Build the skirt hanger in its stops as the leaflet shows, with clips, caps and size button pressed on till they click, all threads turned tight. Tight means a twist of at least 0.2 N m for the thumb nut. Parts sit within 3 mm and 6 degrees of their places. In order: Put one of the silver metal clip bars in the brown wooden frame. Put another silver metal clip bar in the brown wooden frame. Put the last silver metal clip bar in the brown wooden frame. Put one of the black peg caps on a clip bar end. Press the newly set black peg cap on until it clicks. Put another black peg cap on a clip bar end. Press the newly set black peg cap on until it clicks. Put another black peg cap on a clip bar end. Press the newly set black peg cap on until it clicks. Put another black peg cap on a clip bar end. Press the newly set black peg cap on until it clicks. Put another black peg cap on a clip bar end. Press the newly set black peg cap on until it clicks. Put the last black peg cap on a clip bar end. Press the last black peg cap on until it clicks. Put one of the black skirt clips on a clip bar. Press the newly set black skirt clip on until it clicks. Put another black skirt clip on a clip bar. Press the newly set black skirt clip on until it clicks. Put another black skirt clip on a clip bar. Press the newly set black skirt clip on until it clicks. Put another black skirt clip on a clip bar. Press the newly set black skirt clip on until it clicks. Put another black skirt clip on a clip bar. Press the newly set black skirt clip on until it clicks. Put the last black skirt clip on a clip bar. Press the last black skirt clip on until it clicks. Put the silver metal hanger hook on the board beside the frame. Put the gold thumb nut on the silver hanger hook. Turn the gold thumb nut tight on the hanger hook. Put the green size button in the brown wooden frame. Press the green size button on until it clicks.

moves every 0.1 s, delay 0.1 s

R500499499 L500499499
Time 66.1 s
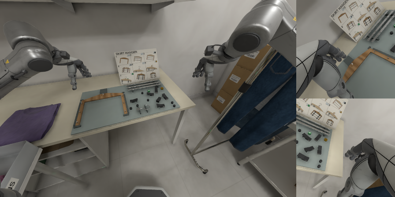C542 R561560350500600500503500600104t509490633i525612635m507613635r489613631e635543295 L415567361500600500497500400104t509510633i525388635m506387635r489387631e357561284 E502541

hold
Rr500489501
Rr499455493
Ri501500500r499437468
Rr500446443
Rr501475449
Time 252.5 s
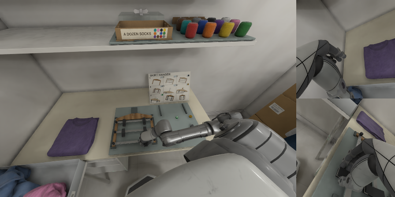C546 R497684315498600500400498493020t516533634i526568635m507570635r488547560e607611314 L349591273500600500548500412104t509510633i525388635m506387635r489387631e360573168 E471546

Ri500501500m500501500
Rt500499500i500501500m500501500
Rt500498500i500502500m500502500
hold
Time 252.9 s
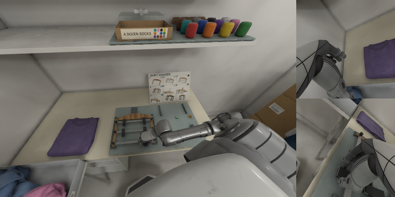C546 R497684315498600500400498493024t515531634i526570635m507571635r488547560e607611314 L349591273500600500548500412104t509510633i525388635m506387635r489387631e360573168 E471546

R501498500t500498500r500499502
R500490500i500501500r500498505
R498482501500500499500r500499506
R489486509r501499506
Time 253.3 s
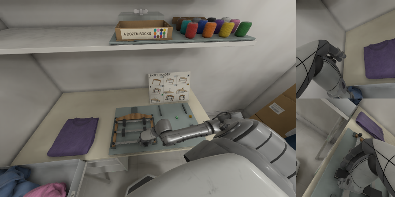C546 R496681316499600500400499493027t515529634i526572635m507573635r489545564e607611315 L349591273500600500548500412104t509510633i525388635m506387635r489387631e360573168 E471546

R481496517r501499505
R485506513r501498504
R496511504r500499503
R502511498
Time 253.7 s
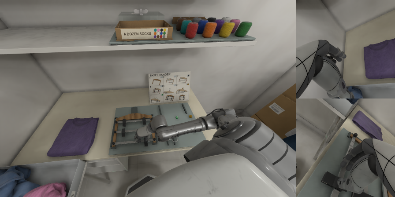C546 R491680320500600500400500493028t515528634i526572635m507573635r490544570e602611320 L349591273500600500548500412104t509510633i525388635m506387635r489387631e360573168 E471546

R505514497
R504514498
hold
Rt500499502
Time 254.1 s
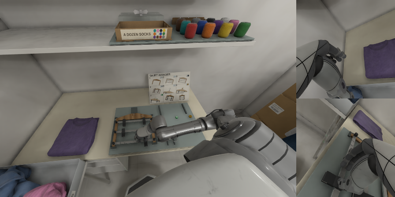C546 R490681321500600501400500493027t515529633i526572635m507573635r489544571e600612321 L349591274500600500548500412104t509510633i525388635m506387635r489387631e359573169 E471546

hold
R503511498t499495502i500504500m500503501
R502503500t499494502m500504501
R503493501t499493501
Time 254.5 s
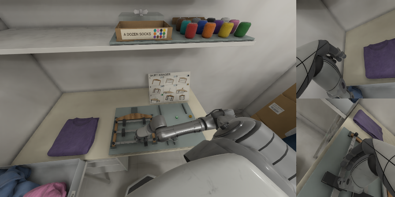C546 R491680321501600501400501493029t515529634i526574635m507574635r489544571e600612321 L349591274500600500548500412104t509510633i525388635m506387635r489387631e360573169 E471546

R511487503t499492501
R522485504t500497500
R536491506500499501500t500501499
R545497508500498500500
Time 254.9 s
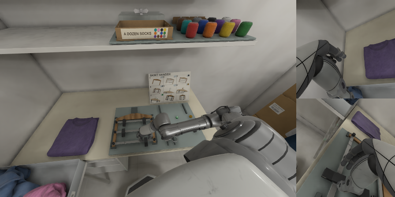C546 R497676322500600500400500493038t514522635i526576635m507576636r489544571e606606321 L349590273500600500548500412104t509510633i525388635m506387635r489387631e360573168 E471546

R550499510500497500500
R551500511500497500500t500501500
R552500511500497500500
R552500511499497500500
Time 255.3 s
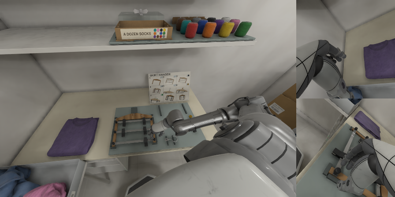C546 R518675327499600500401499488036t514524634i526576635m507576636r489544571e619588320 L349590273500600500548500412104t509510633i525388635m506387635r489387631e360573168 E471546

R552500511499497500500
R551500510500497500500
R545500509500497499500
R539500508500497499500
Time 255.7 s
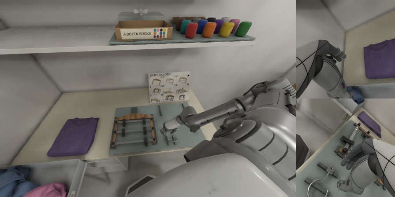C546 R540676331499600500401499484035t514525634i526576635m507576636r489544571e625567321 L349590273500600500548500412104t509510633i525388635m506387635r489387631e360573168 E471546

R536500508e491467515
R533500507500498499500e495476508
R529499505499498499500e503489497
R527499503499497499500
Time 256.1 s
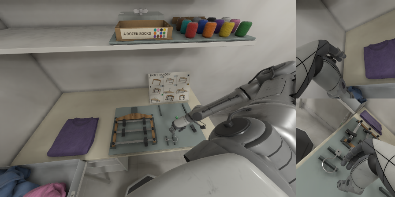C546 R555675335499600501402500481035t514525634i526576635m507576636r489544571e624552325 L349590273500600500548500412104t509510633i525388635m506387635r489387631e360573168 E471546

R533499505499497500500
R543500508499497500500
R548500509499497500500
R550499510499496500500
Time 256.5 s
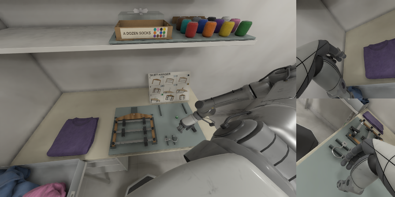C546 R571675338500600500403500478035t514525634i526576635m507577636r489544571e628550320 L349590273500600500548500412104t509510633i525388635m506387635r489387631e359573168 E471546

R547500510500496500500
R541501508500497500500
R532504506500497499500
R521507503
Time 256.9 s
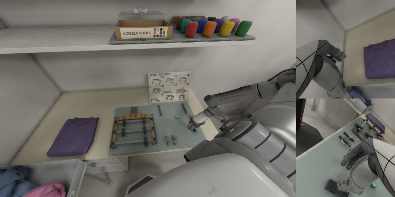C546 R590675342499600500404499473035t514525634i526576635m507576636r489544571e631549315 L349590273500600500548500412104t509510633i525388635m506387635r489387631e359573168 E471546

R511508501
R504504500500499500500
hold
hold
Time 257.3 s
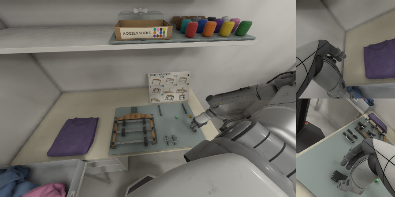C546 R594678343499600500404499471035t514525634i526576635m507577636r489544571e631552315 L349590273500600500548500412104t509510633i525388635m506387635r489387631e359573168 E471546

hold
hold
R500508499500501500500t501504500i499496500m500495500e498507503
R499516499t501505500i499495500m500494500e497515504
R499518499t501505500i500495500m500494500e496516505
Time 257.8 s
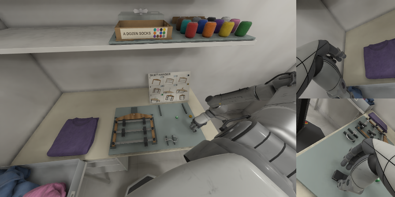C546 R594681343499600500404499472031t515527634i526574635m507574636r489544571e631553316 L349590273500600500548500412104t509510633i525388635m506387635r489387631e359573168 E471546

R500513499t501505500i500495500m500494500e498513502
R500506499t501504500i500495500m500494500
Rt501504500i500495500m500497499
Rt500502500i500499500
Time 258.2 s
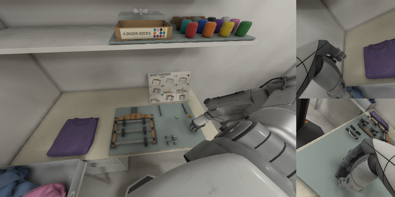C546 R594685343499600500404499472022t515531635i526569636m507568636r489544571e630559316 L349590273500600500548500412104t509510633i525388635m506387635r489387631e359573168 E471546

R501500499t501510497i499496498m499495497r500500499
Rt502518494i499493497m499491496r500500497
Rt502523493i499490497m499489496
R500498499t502521493r500500497
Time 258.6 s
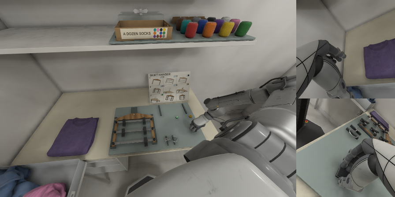C546 R594686343499600500404499472019t516532634i526568635m507568635r489544569e630559316 L349590273500600500548500412104t509510633i525388635m506387635r489387631e359573168 E471546

R500492499t502521493i498490497r500500497
R498485499t502520493r500500497
R492478497500501500500t502520493r500500497
R483476495t501520493r500501497
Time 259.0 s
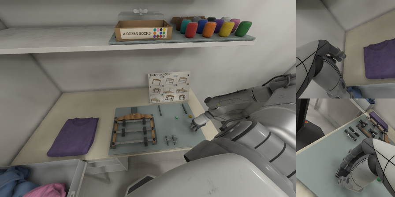C546 R593681343499600500404499472019t516533634i525568635m507568636r489544565e630556316 L349590273500600500548500412104t509510633i525388635m506387635r489387631e359573168 E471546

R468482492500501500500t501520494r500501497
R455491489500502500500t501520494r500501497
R449497487500502500500t501520494r500501498
R448499487500502500500t501521494r500501498e491505513
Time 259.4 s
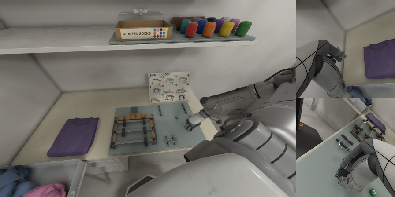C546 R578675340500600500403500474019t516533634i525568635m507567636r489545562e630549317 L349590273500600500548500412104t509510633i525388635m506387635r489387631e359573168 E471546

R447500487500502500500t501521493r500501499e489507518
R448499488t501521493r500501499e486507520
R454499489501502501500t501521493e485508519
R460499490t501520493e492512510
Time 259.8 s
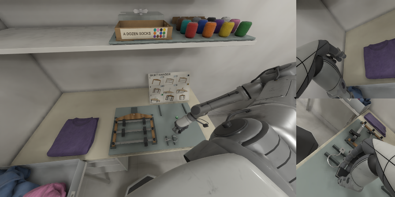C546 R556675335501600500403500476019t516533634i525568635m507567636r489546560e625552324 L349590273500600500548500412104t509510633i525388635m506387635r489387631e359573168 E471546

R461498488500501501500t501520493e498525500
R457499487500502501500t501520493e502539492
R452500487t501520494
R449501488501503501500t500520494
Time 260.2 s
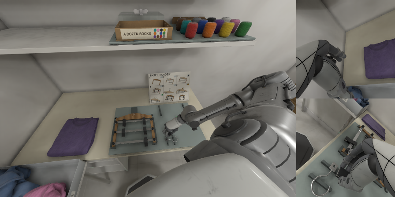C546 R537675330500600499402500478019t516533634i525568635m507567636r489546560e623562325 L349590273500600500548500412104t509510633i525388635m506387635r489387631e359573168 E471546

R448500489501503500500t500520494
R448500488501503500500t500521493
R449500488t500521493
R449500487500502501500t500521493
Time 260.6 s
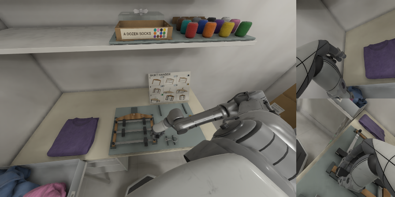C546 R514675325500600500402500482019t516533634i525568635m507567636r489546560e618584324 L349590273500600500548500412104t509510633i525388635m506387635r489387631e360573168 E471546

R448499487500502501500t500521493
R448499488501502500500t500521493
R448499488501502500500t500521493
R448499487500502501500t500521493
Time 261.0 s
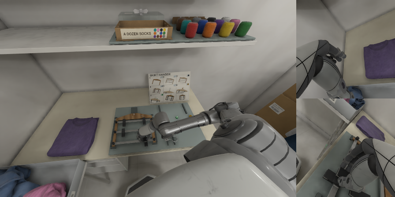C546 R492675320500600500401500484019t516533634i525568635m507567636r489546560e604603325 L349590273500600500548500412104t509510633i525388635m506387635r489387631e360573168 E471546

R449499487500502501500t500520493
R448499487t500520493
R450499487501502501500t500520493
R456500489t499520493
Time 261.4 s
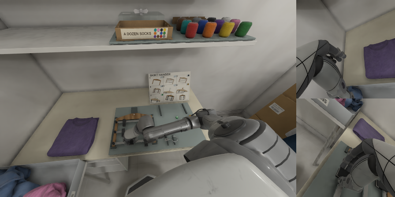C546 R469675314500600499401500487019t516533634i525568635m507567636r489546560e583618325 L349590273500600500548500412104t509510633i525388635m506387635r489387631e360573168 E471546

R465502491500502500500t499520494
R477506494t499520494
R488509496500501501500t499520494
R496506498t499521493
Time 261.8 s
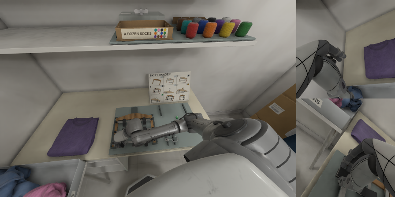C546 R455678311500600500401500489019t516532634i525568635m507567636r489546560e568625324 L349591273500600500548500412104t509510633i525388635m506387635r489387631e360573168 E471546

Rt499521493
Rt499521493
Rt499520493
Rt499520493
Rt499520493i499490497
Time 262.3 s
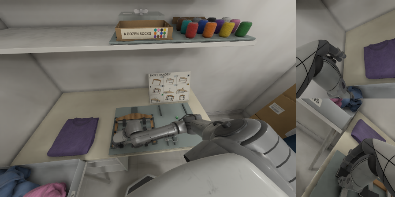C546 R454679311499600500401499490019t516533634i525568635m507567636r489546560e567626323 L349590273500600500548500412104t509510633i525388635m506387635r489387631e360573168 E471546

R502500500t499520493
Rt498520494
R502499500t498520494
Rt498520494
Rt498521493
Rt498521493
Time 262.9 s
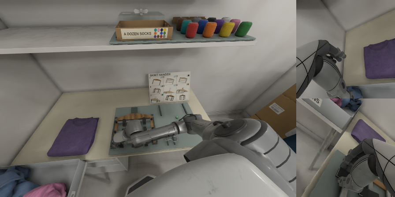C546 R455679311499600500401499490019t516532634i525567635m507567635r489546560e567626322 L349590273500600500548500412104t509510633i525388635m506387635r489387631e360573168 E471546

R501501500t498521493
R501504501500498500500t498521493
R501508500t498521493
R501511500t498521493
R501509499t498521493
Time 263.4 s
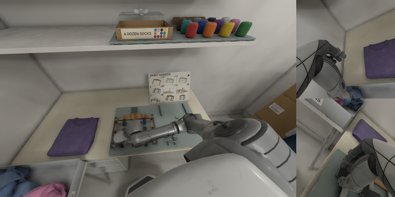C546 R455681311500600500401500488019t516532634i525567635m507567635r489546560e567626323 L349590273500600500548500412104t509510633i525388635m506387635r489387631e360573168 E471546

R501504500t498521493
Rt498521493
Rt498521493
Rt498520493i499491497m500491496
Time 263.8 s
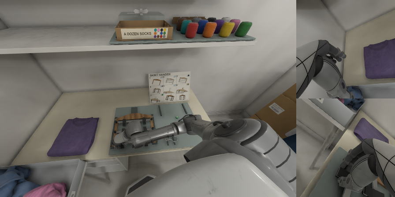C546 R454683311500600500401500488019t516532634i525567635m507567635r489546560e567627322 L349590273500600500548500412104t509510633i525388635m506387635r489387631e360573168 E471546

Rt499510498i499496499m500495499
Rt500499500i499500500m499500500
Ri500501500m500501500
hold
Rt500500499i500501500m500501500
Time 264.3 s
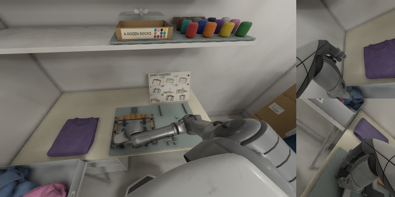C546 R454683311500600500401500488022t515530634i525569635m507568636r489546560e567627322 L349590273500600500548500412104t509510633i525388635m506387635r489387631e360573168 E471546

Rt500499500i500502500m500502500
Rt500497500i500503500m500503500
hold
Rt500499500m500503500r500498504
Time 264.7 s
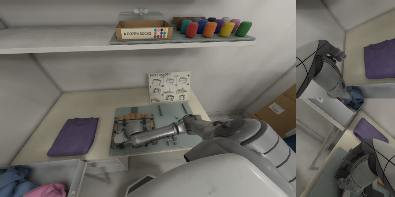C546 R454683311500600500401500488027t515528634i525571635m507571636r489546560e567627322 L349590273500600500548500412104t509510633i525388635m506387635r489387631e360573168 E471546

Rr500499506
R501494499t500501500r500499506
R501484499r500499506
R494484506m500500499r500499505
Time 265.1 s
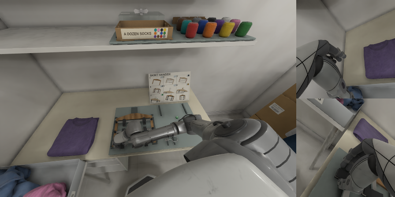C546 R454682311499600500401499488028t515528634i526572635m507573636r489545566e567627322 L349590273500600500548500412104t509510633i525388635m506387635r489387631e360573168 E471546

R484492516r500499504
R484502516
R494510507
R503513499
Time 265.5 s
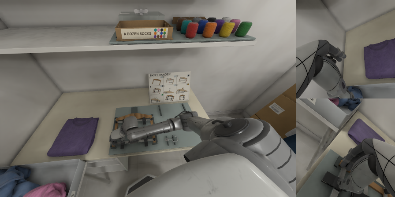C546 R449680316500600499401500488028t515528634i526572635m507573635r489544571e562624326 L349591273500600500548500412104t509510633i525388635m506387635r489387631e360573168 E471546

R506515497
R506516497
R505516498
R503515498499500500500t500498502
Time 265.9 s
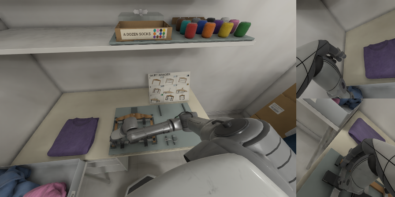C546 R449681317500600501401500488026t515531633i526572635m507573635r489544571e560625326 L349590273500600500548500412104t509510633i525388635m506387635r489387631e359573169 E471546

hold
Rt499497503
R502507501t499496502
R500496502t499496502
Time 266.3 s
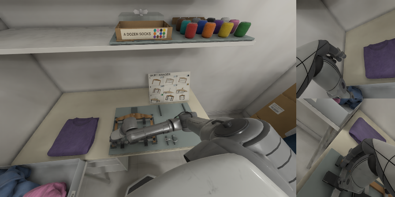C546 R449680317501600501401501488026t515531634i526572635m507573635r489544571e560625327 L349591274500600500548500412104t509510633i525388635m506387635r489387631e359573169 E471546

R499488503
R500482501
R502485499t500501499
hold
